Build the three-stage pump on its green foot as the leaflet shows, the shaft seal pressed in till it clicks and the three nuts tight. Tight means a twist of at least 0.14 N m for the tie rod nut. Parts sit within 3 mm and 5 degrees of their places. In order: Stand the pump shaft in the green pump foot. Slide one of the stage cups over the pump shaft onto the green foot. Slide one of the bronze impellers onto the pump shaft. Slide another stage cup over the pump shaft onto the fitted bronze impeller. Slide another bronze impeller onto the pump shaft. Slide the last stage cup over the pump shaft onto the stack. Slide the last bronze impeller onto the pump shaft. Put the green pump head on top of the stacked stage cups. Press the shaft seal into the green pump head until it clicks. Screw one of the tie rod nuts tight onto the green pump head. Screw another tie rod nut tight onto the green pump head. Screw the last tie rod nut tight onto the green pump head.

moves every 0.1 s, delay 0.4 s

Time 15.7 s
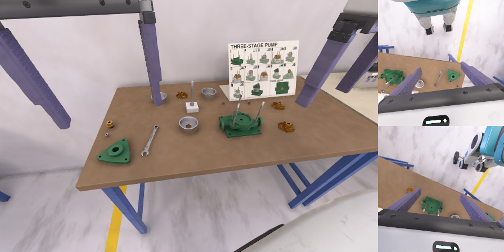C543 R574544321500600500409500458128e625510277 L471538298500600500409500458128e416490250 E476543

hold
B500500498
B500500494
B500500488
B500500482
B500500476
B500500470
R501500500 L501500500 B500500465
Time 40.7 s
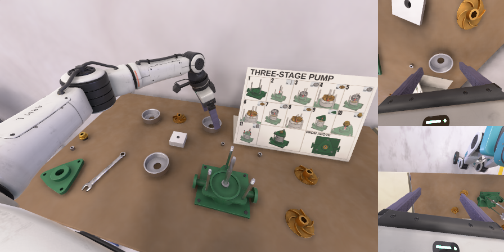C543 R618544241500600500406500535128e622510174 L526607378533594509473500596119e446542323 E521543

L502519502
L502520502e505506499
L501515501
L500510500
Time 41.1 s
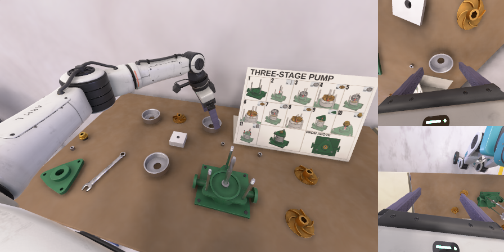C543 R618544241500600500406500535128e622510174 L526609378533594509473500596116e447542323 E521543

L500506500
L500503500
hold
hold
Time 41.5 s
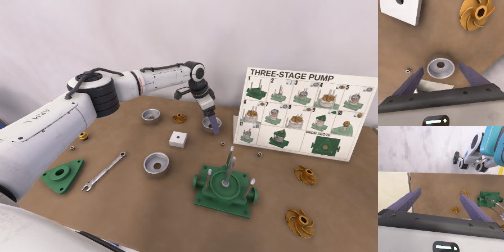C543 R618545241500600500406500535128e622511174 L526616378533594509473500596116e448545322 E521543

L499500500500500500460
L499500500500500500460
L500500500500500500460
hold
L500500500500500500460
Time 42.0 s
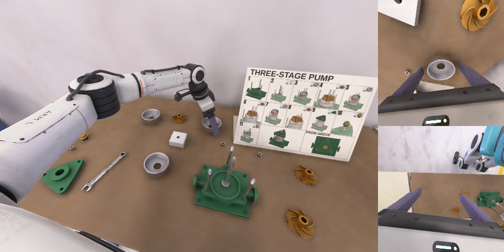C543 R618545241500600500406500535128e622510174 L526617378533594509473500596116e448546322 E521543

L500500500500500500490
L500498500500500500490
L500489500500500500490
L500478500
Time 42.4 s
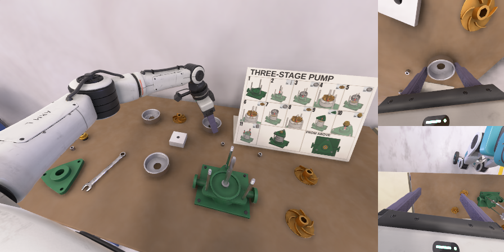C543 R618545241500600500406500535128e622510174 L526617378533594509473500596087e448546322 E521543

L501473501
L500477500
L500486500
hold
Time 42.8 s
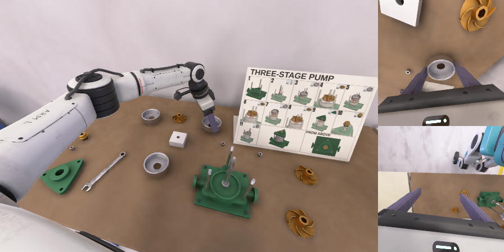C543 R618545241500600500406500535128e622510174 L526613378533594509473500596087e448544322 E521543

hold
L500491490
L500483478
L500476469e478484500
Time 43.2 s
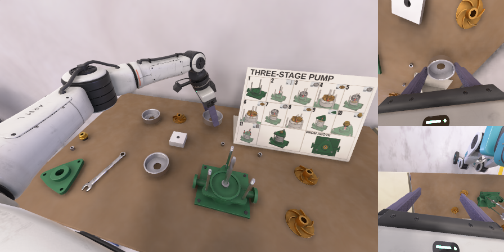C543 R618545241500600500406500535128e622510174 L526607378533594509473500596087e447541322 E521543

L501473463e481482500
L501471460e483483499
L500471459e484484498
L500471459e486484497
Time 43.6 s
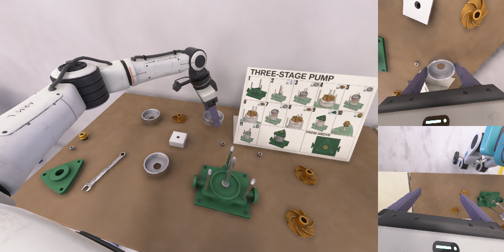C543 R618544241500600500406500535128e622510174 L526601370533594510472499596087e441537323 E521543

L501470460
L501470460
L501470460
L501472458
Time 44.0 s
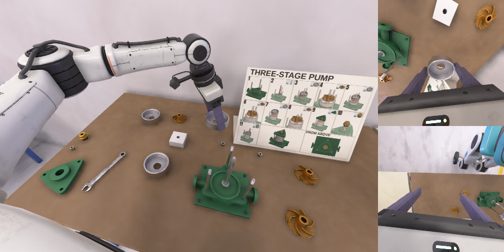C543 R618544241500600500406500535128e622510174 L527588352533594510472499596087e433529322 E521543

L501473458e499482496
L501476456e500482496
L501480455e503483496
L501486454
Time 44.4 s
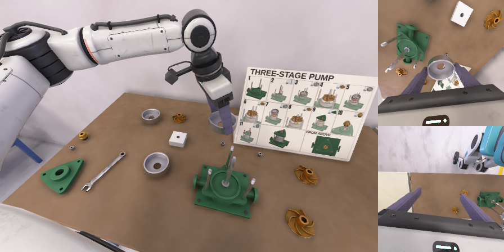C543 R618544241500600500406500535128e622510174 L527576334533594510472500596087e431523320 E521543

L501493456
L501498464
L501500474
L500500486
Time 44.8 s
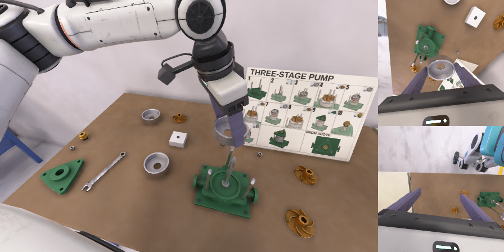C543 R618544241500600500406500535128e622510174 L527568314533594510472500596087e431516318 E521543

L500499496
hold
L500499500
L500500499
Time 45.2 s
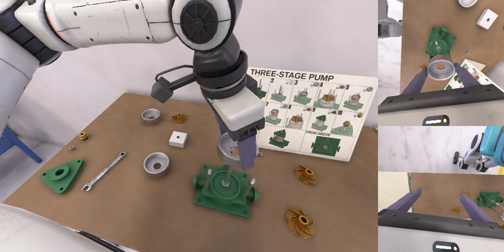C543 R618544241500600500406500535128e622510174 L527568302533594510473500596087e434513318 E521543

L500505499
L500512500
L499522500
L499531500e499511503
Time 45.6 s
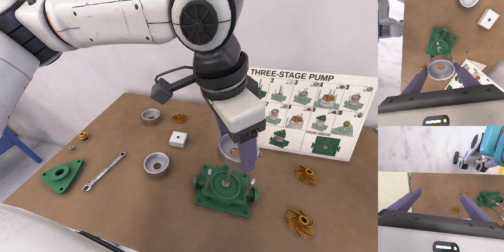C543 R618544241500600500406500535128e622510174 L527568302533594509473500596087e434514318 E521543

L500537500
L500539500
L499540500
L499539500
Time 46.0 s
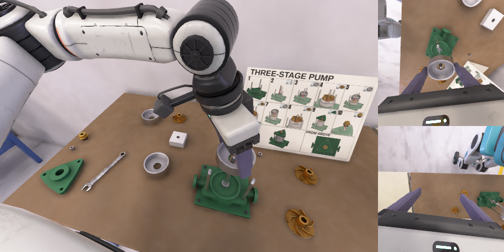C543 R618544241500600500406500535128e622510174 L527578302533594509473500596087e434518319 E521543

L499533500
L500524499
L500515499e501506501
L500509500e502502500
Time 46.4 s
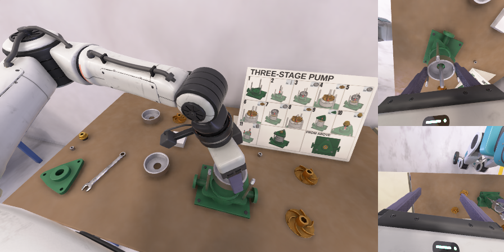C543 R618544241500600500406500535128e622510174 L527597302533594509473500596087e435527321 E521543

Le500500500
hold
hold
L500501500500500500514
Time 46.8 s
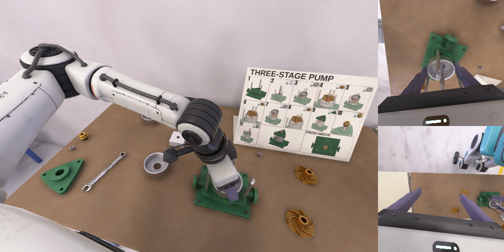C543 R618545241500600500406500535128e622511174 L527606302533594509473500596087e435532322 E521543

L500501500500500500513
hold
hold
L500498499
L500486499
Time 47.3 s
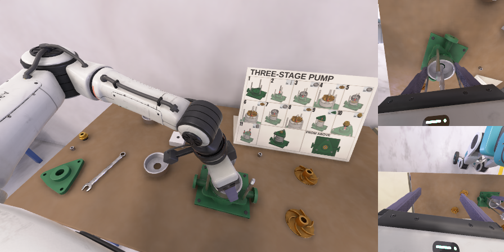C543 R618545241500600500406500535128e622511174 L528606302533594509473500596098e436532322 E521543

L500473500
L499461501
L500454500
L500451500e498473494
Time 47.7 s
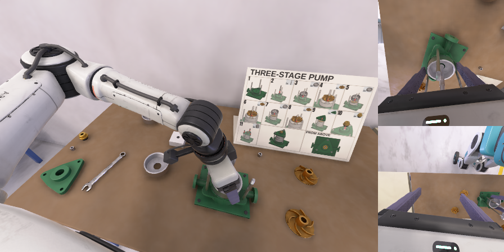C543 R618545241500600500406500535128e622511174 L528603302533594509473500596100e435530322 E521543

L498453501500500501505
L484467506499500503500
L469484512498500505500
L459499516498500507500
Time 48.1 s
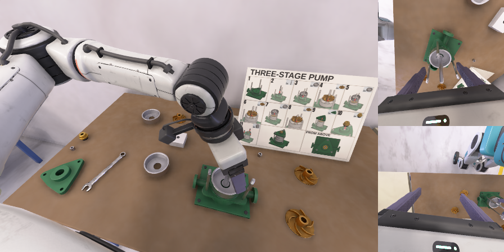C543 R618544241500600500406500535128e622510174 L527584302533594509473500596100e434520320 E521543

L455511518498500508503
L455518518498500508500e469510493
L456522517498500508503e472510492
L458525516498499508500e474512492
